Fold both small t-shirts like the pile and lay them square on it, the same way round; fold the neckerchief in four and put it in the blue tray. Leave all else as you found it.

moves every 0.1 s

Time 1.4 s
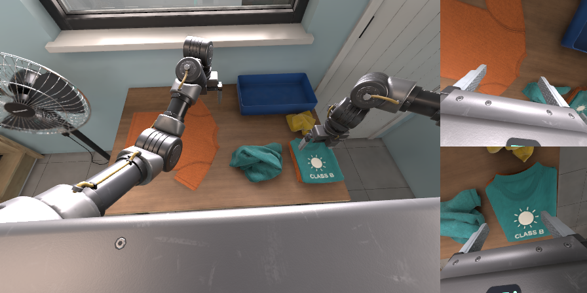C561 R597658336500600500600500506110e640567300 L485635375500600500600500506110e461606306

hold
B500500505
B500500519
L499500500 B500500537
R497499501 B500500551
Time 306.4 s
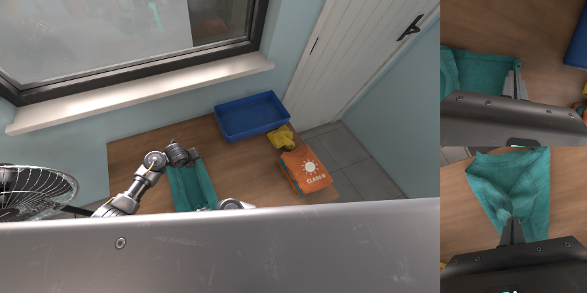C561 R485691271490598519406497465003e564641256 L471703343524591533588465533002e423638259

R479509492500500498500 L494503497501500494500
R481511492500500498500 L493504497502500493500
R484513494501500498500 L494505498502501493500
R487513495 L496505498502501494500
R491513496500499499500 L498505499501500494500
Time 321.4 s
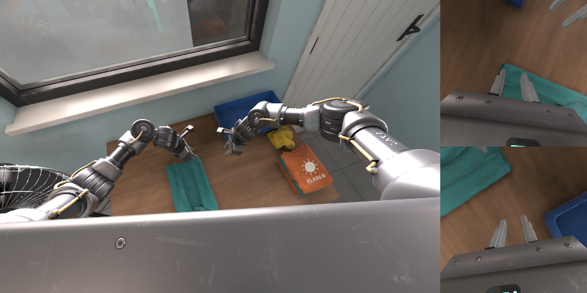C561 R509689348465594504494493600030e584595324 L471689344536592516550495414030e409624283

R500502500 L506501503504518503500
L506502502503517503503
R500501499 L506501503504517503500
R500501500 L506501502504517503500
R500501500 L505501502504515503500
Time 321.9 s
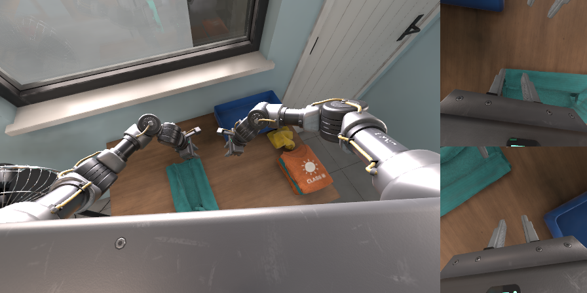C561 R509689348465594504494493600033e584595324 L474689345535593511522503402033e411621289

R500501500 L505501502503513503500
L504501501502511502500
R500501500 L503500501501508501500
L502500501501505501500
L501500501501503501500
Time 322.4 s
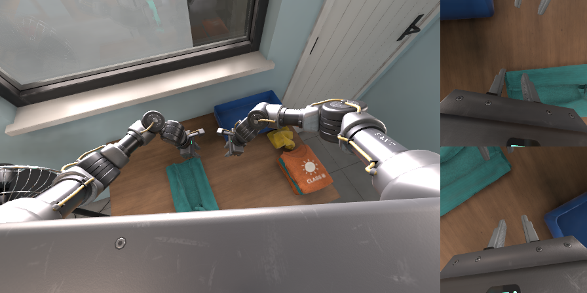C561 R509690348465594504494493600033e583595323 L476690346534594509507507400033e413619293

hold
hold
B500500501
B500500510
B500500526
B500500543
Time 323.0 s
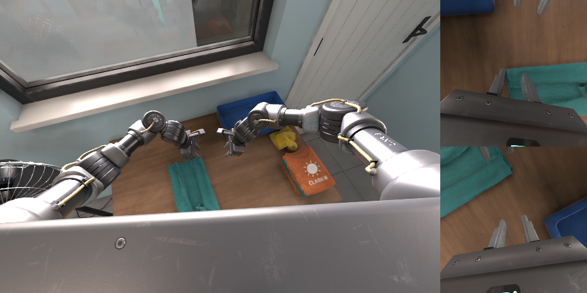C561 R508690348465594504494493600033e582595323 L475690346533594509506507400033e412619293

R497500499 L497500499 B500500555
B500500562
R498500500 B500500562
R500499500 B500500555
B500500543
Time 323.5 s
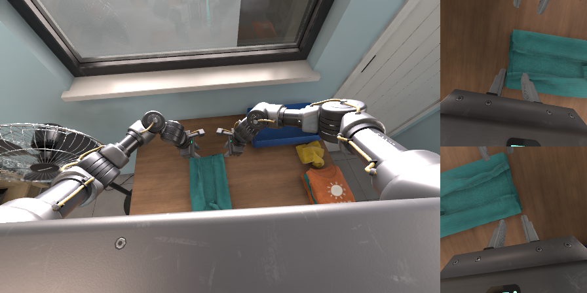C561 R509690348466594504494493600033e584595323 L476690345534594509506507400033e414619293

B500500527
R502500500
R503500500 L502500501
hold
hold
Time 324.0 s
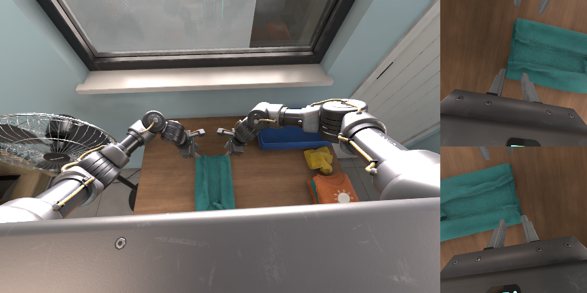C561 R509690348465594504494493600033e583595323 L476690346534594509506507400033e413619293

hold
hold
R499505502499500499503 L500504502499500501503
R499510505497500498505 L500510504497500502504
R498517508496500497500 L501517506495500503500
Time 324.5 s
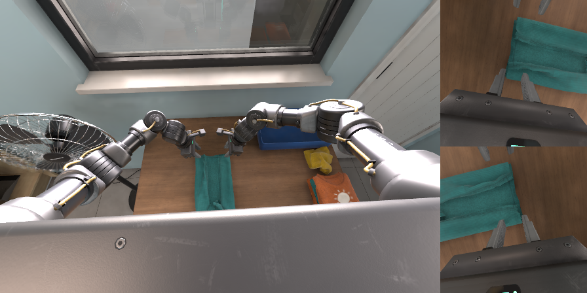C561 R509692349467594503494495600038e581596324 L476692347533594507506505400034e415618295

R497521510495500496500 L500521507494500503506
R497524508494500495500 L500523505494500503500
R498524505495500496500 L500524503495500503500
R499525501 L500525500
R500524500 L500523501
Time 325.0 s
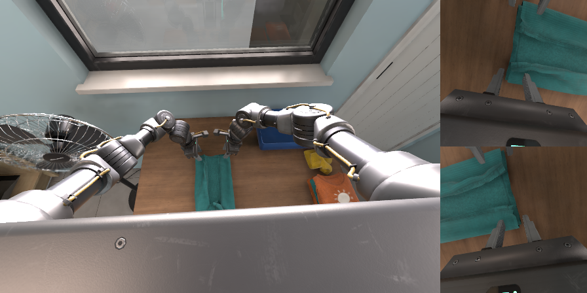C561 R508703351472596495494504600038e564600322 L476704348529596498506496400040e427615301

R500520499 L501520500
R499515500 L502515500
R500509500 L500509500
R500503501500500499500
R500500500 L499500500500500501500
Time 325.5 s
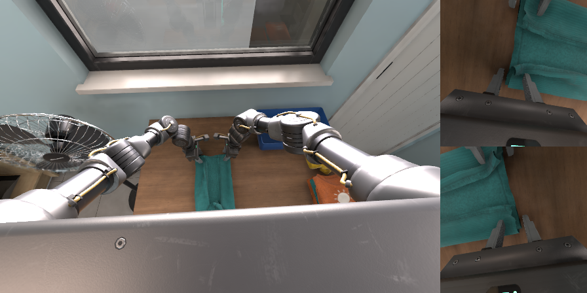C561 R507710352473596495494504600038e558603319 L476710349528596498506496400040e431615301

hold
hold
hold
L501501500
R500501500498500500500 L501502499499500500500
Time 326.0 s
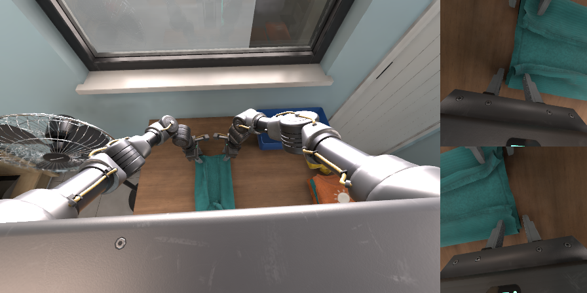C561 R507710352473596495494504600038e557603319 L476710349528596498506496400040e431615301

R499502499497500500500 L501502499497500500500
R499503498497500500500 L500502499497500500500
R499503498497500500500 L501502499497500499500
R500503498 L501503498497500500500
R499503497498500500496 L501503497498500500494
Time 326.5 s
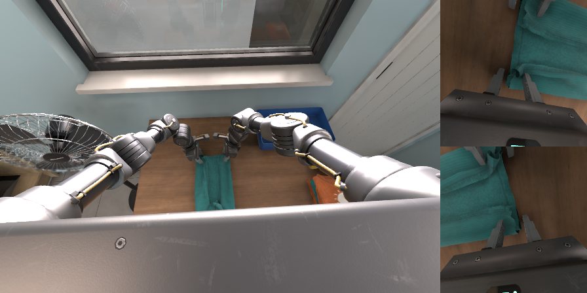C561 R507711351473596490494508599038e550604318 L476711348528596493506491401040e437612305

R500502497
R500502496499500500490 L501503496499501500489
L500502496
R500502497500500500494 L500502496500500500493
R500502497 L500502496
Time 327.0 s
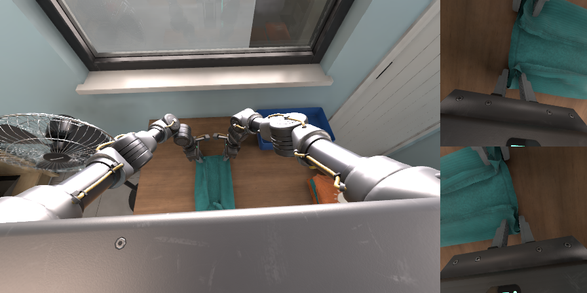C561 R507711350473596489494510599023e550604318 L477711347528596492505491401022e437612305

R500503497500500500494 L500502497500500500494
R501503497 L500503497
R501502498500500500494 L500503498500500500494
R501503497 L500503497
R501503498500501499496 L500503498500500500496
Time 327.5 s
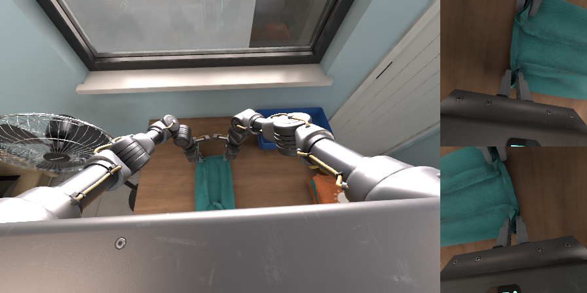C561 R507711349473596489494509599012e553604319 L477711346528596493505491401012e435613304

R501503497 L500503497
R500503498500500500500
hold
hold
hold
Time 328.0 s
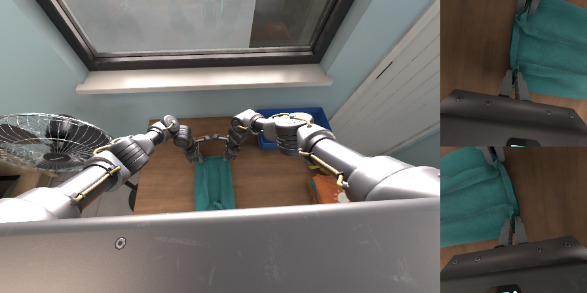C561 R507711349473596489494509599007e554604319 L477711346528596493505491401008e434614303

L499502499
R501502499
L500503499
R501503499
R500503499
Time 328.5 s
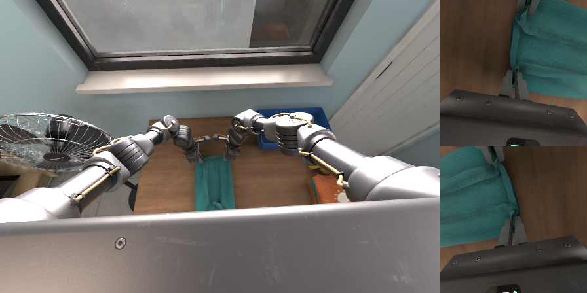C561 R507711349473596489494509599007e554604319 L477711346528596493505491401008e434614303

hold
hold
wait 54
R500501498 L500501499
R500499498 L500498499
R500496498 L500495498500500499500
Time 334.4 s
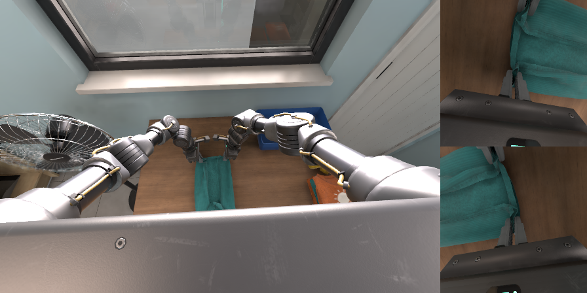C561 R507711348473596489494509599007e555604319 L477711345528596492505491401007e433614302

R500492498501500501500 L500492498501499499500
R501488498501500501495 L500489497501499499500
R501485497501500502500 L500486496501500499495
R501484495501500502500 L501484495501500498500
R501483493501500502500 L500483493502500498500
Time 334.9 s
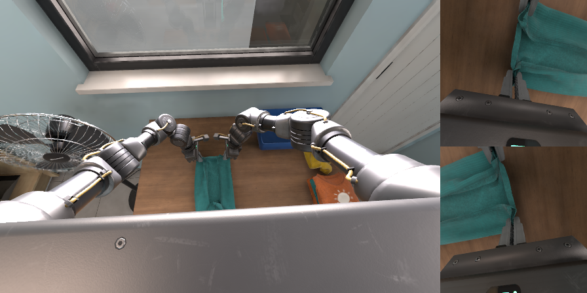C561 R507705346471595491494508600004e565602321 L477705344530595494506492400005e426616299

R500482492502500502500 L501483491502500498500
R501481488503500502500 L501481488502500498500
R501481484503500502500 L501481485503500498500
R502481482503500502500 L502481482504500498500
R501482480503500503500 L502483479503500498500
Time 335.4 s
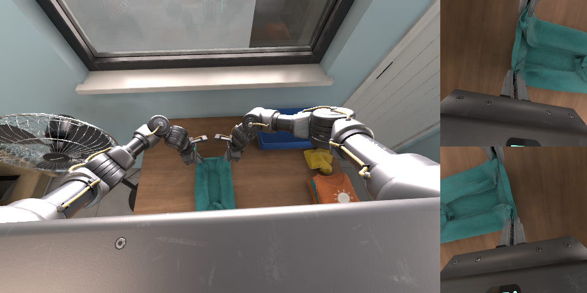C561 R508695340468595496494503600004e579600321 L477695337533595500506497400005e416621291

R501484479503500503500 L501484479503500498500
R501486478503500502500 L502485479504500498500e481505484
R502486478504500502500 L502487478504500498500e479502486
R502487477504500502500 L502488477504500498500e481502486
R502489476504500502500 L502489476504500498500
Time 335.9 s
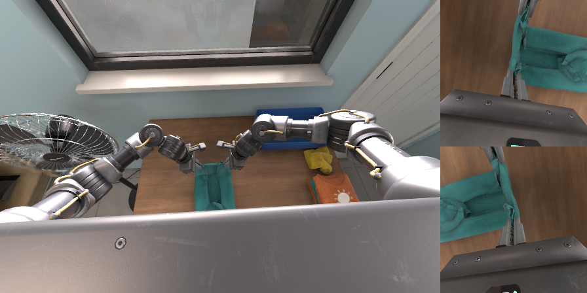C561 R509688329464593502494496600004e591600318 L478688326535593506506504400005e407623283

R501490476505500502500 L502489476505500498500
R502491475505499502500e515502493 L502491476505500498500
R502492475505499502500 L502492476505500499500
R502493475504500502500 L502493475505501499500
R502494475505500502500 L502494475505501499500
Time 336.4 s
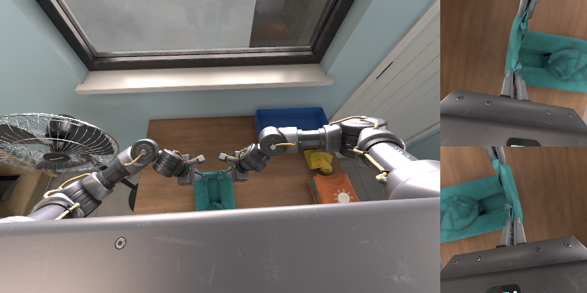C561 R510683317461592509494488599004e598602314 L479683314538592514506513401005e400626273

R502495474505500502500 L502495474505500498500
R502495474505500502500 L502495474505500498500
R502496474505500502500 L502496474505500499500
R502497473505499502500 L502496474505500499500
R502498474505499502500e511511482 L502498475505500498500
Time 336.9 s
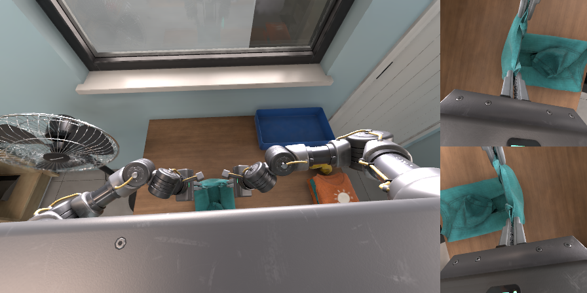C561 R511681304458589517494479598004e604608306 L480681301539589522506521402005e396629260

R502500474505499502500e512513479 L503499475506501498500
R501501474506500502500e513516474 L503500474506501498500
R502501473506500502500e514518468 L502501474506500499500e496504446
R502501473505500502500 L502502474506500499500e499502441
R502502473505499502500 L501503474506500499500e500500441
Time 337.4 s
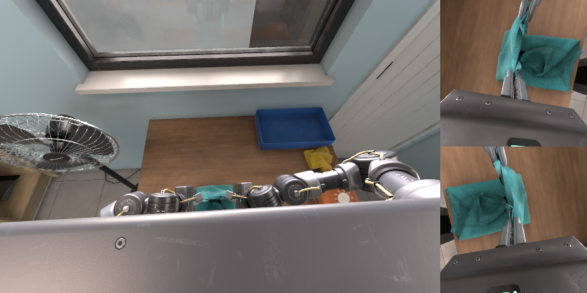C561 R512681290455586524494471595004e610615293 L482681288542586529505529405005e393631236

R502504475506499502500 L501503475506500498500e501497445
R502504476506500502500 L501503476506500498500
R502505477506500502500 L501505476506500499500
R502507476506500501500 L501507476506500500500
R502510476506500501500 L501509476505499501500
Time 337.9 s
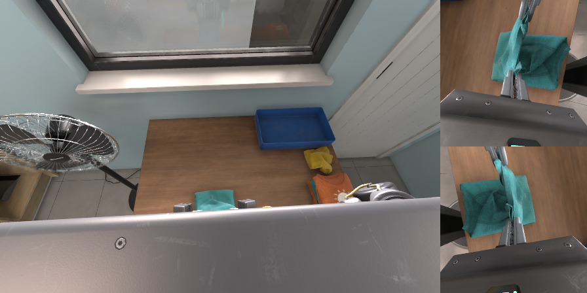C561 R513683277453583530494463593004e612625273 L483683275544582536505538407004e395629212

R502511477506501500500 L502511477505499501500
R502513478506501500500 L502512478505500501500
R501514479505500500500 L501513479506500500500
R501515480505500500500e493507478 L501516479505500500500
R501516481504500500500 L502517481504500500500
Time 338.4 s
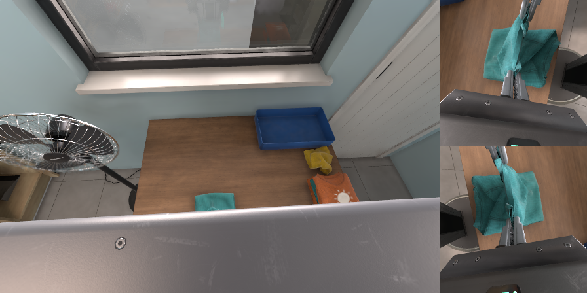C561 R514689267453580537494456589004e609631257 L483689265543580542505545411004e399625197

R501518483503500500500 L502517484503500500500
R501518487503500501500 L501518487503500500500
R501517490 L501517491
R501516493502500500500 L501515494
R500515495 L500514496501500500500
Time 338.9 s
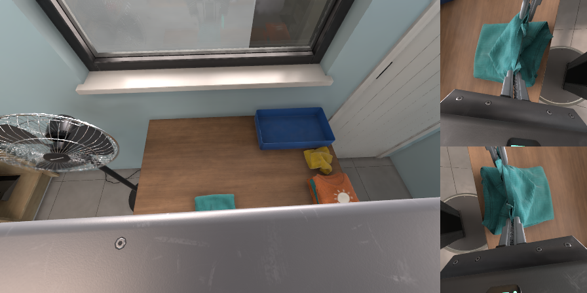C561 R515699259452578541495451587004e606633251 L484699258543578546505549413004e402625194

R500512497 L500512497
R500510498 L500510497
R500508499 L500508499
R500506500 L500506500
L500504500
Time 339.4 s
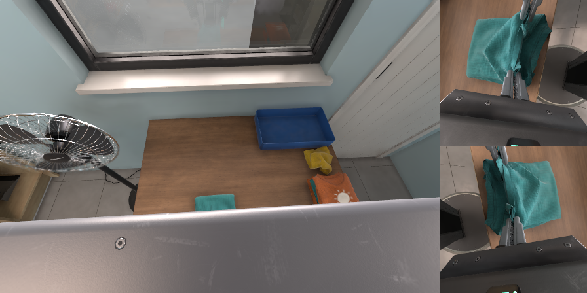C561 R515704258452578541495450587004e605634250 L484704257543577547505549413004e403625194

R500501500
hold
hold
hold
R501500500502501499500 L500500500502499501500
R501501499503501499500 L499500499503499502500
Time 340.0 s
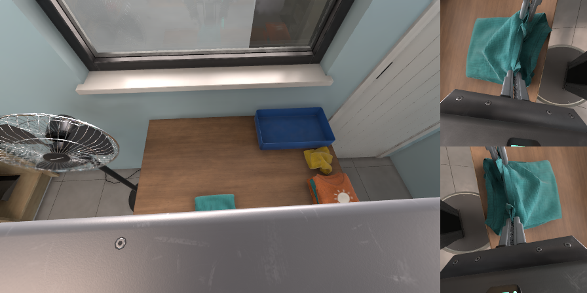C561 R515704258453577542495450586004e605634249 L484704256543577547505550414004e404625194

R501501498504502498500 L499501497504498503500
R501501497505502497500 L499501497505498504500
R501501497506502497500 L500501497505498504500
R501501497505502497500 L499501497505498504500
R501501498504502497500 L499501498504498503500
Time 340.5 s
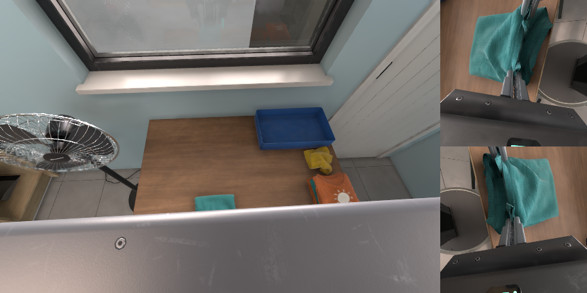C561 R515705257457576550495443582004e601636243 L484705255536576554505557418004e409625190

R501501498504502498500 L499500498503498503500
R501500499 L499500499502499502500
hold
hold
hold
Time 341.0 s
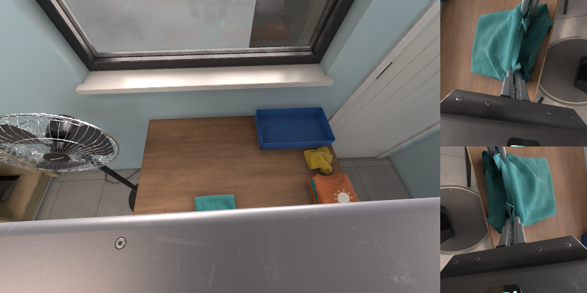C561 R516705257459575553496441580004e599636241 L483705255534575557504559420004e411625188

R500500500500500500516 L500500500500500500515
hold
hold
hold
hold
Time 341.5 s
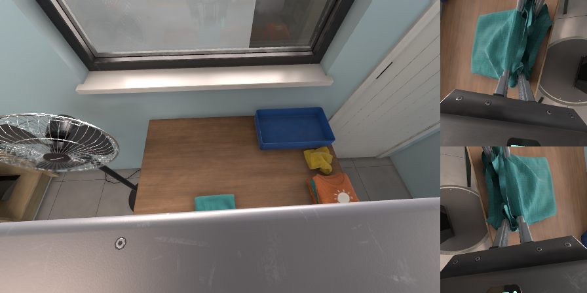C561 R516705257459575553496441580020e599636240 L483705255534575557504559420019e411625188

hold
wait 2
R500500498 L500500499
R500500495e498501501 L500500496
R501499491 L500499491
R501498488 L500497486
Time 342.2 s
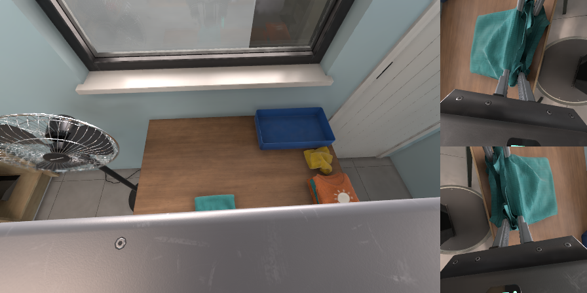C561 R516705254459575553496441580020e598636240 L484705252534575557504559420019e411624187

R502495486499500500500e504498485 L500495486
R503492488498499500500 L498493488499500499500
R504490492497499501503 L496490491497501498503
R504488496495499501500 L496488494494501498500
R504486498493499502504 L496486498493501497504
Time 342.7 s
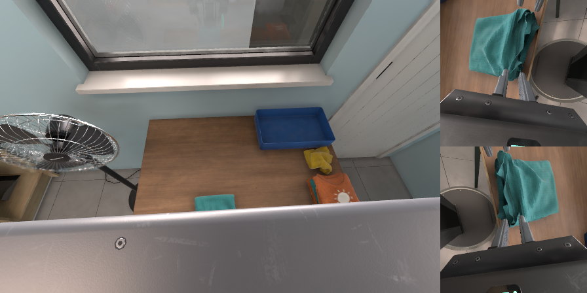C561 R517700250458577548495445584024e602635237 L482700247536577552505554416023e407621184

R504483499492499502500 L496484499493501497500
R504484499493498502500 L496484499494501497500
R503487500495499501500 L498487499495501498500
R501492500497499501500 L499492500497501499500
hold
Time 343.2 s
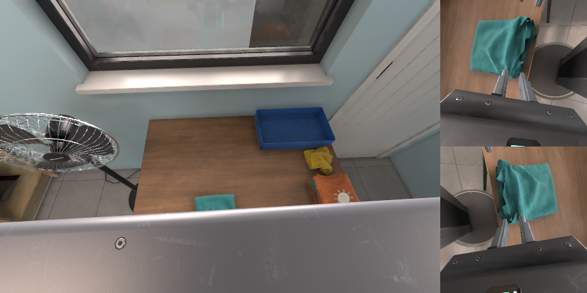C561 R519693249455580540495453588024e608632240 L481694247540580545505547412023e401619185

hold
R500500500
hold
L500499501
R500499503 L500499503499500500500
R499498506498500499503 L500498506498500500503
R498496512496501498500 L499496512496500500500
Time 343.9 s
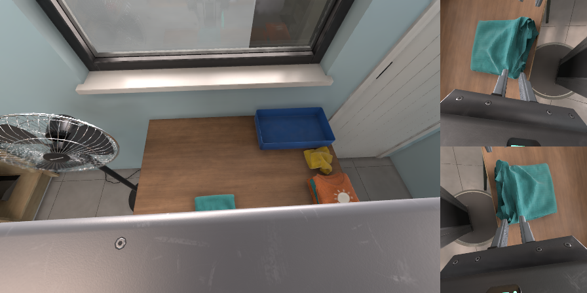C561 R519693251456581538494455589026e609632242 L481693249540581544505546411024e400619186

R496495518495501498505 L499495518495500499505
R495494524493501498500e499500529 L499494524493500499500
R494495529491501498503 L500494529491500499503
R494496531490501497500 L500495531490500499500
R494497531491500497500 L500497531490501500500
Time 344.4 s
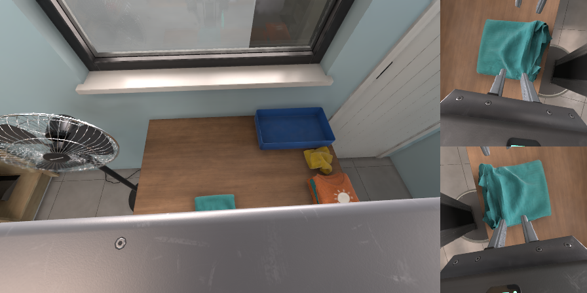C561 R516691264460587528494468594032e608631256 L481690262541585532506533406031e397625199

R495497526492500498500e505486550 L500498526491501500500
R497498521493501498500e505485544 L499499521493500500500
R498499518494501498505 L499499518494500499505
R498499517494500498500e500490526 L500500517494500499500
R498500517493500498500e494492527 L500500517493501499500
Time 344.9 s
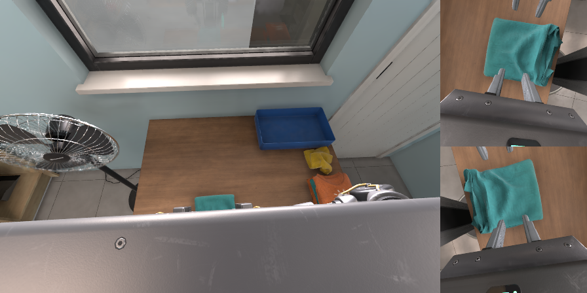C561 R514690275463591519494478597037e610626275 L480690273541588522506522403036e393629220

R499501518493500498500e487493530 L501500518493501500500
R499503521491500497500e479494533 L500502522492500500500
R498506528489500496500e472494537 L501505528489500500500
R498509533487500494503 L500508533487500500504
R498513535486500493500 L500511535486501500500
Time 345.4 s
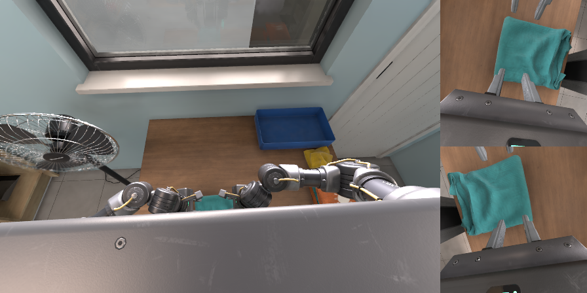C561 R512692289469595504494494600039e600622291 L480692286541591508506506400037e396632244

R497515531486500494505 L501514531486501500505
R498517523486500494500 L501515523486500500500
R499519514489500495500 L501517514489500500500
R499521506494500497500 L501521506493500500500
R499524501497500499500 L501524501
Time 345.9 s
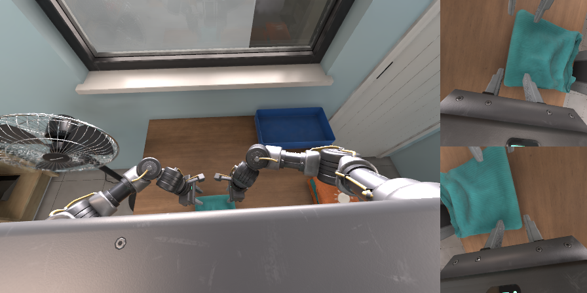C561 R511702297477596487494512599042e588620300 L481701295542590491506487401041e404632261

R499524499 L501524499
R500521499 L501520499
R500514499 L501514499
R500508500 L500508499
hold
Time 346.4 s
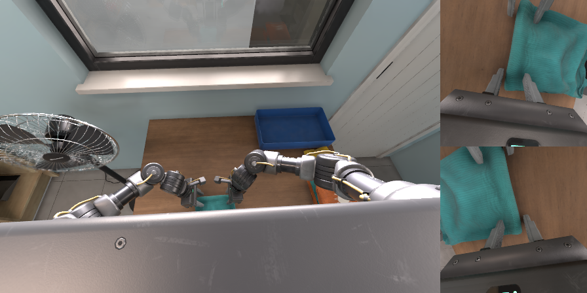C561 R511709297477596486494513599042e586623298 L481709294542590491506487401041e407633260

L500501500
hold
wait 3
R500501499 L500501500
R500502499
R500503499 L501502500
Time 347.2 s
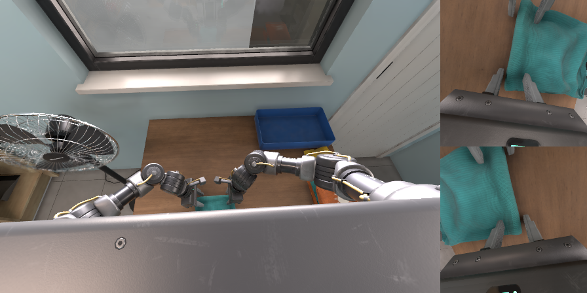C561 R511710297477596487494512599042e586623297 L481709294542590491506488401041e407633260

L501502499
R499502499 L501503499
R499502498500500500494 L501503498500500500494
R500502497 L501502498
R500502497501500500489 L501501497500500500491
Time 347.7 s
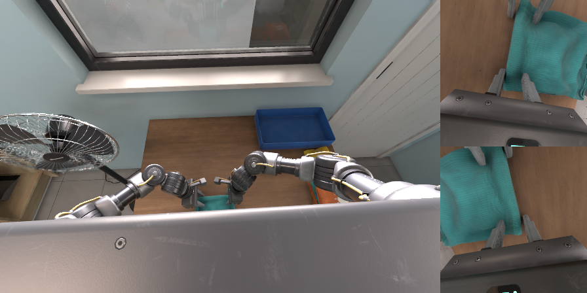C561 R511710296477596486494513599036e586623297 L481710294542590491506487401035e407634260

L500501498
R500502499500500500493 L500502499500500500493
R500502499500500500500 L500502498
R500502499500500500493 L500502498500500501493
R500502498 L500502498
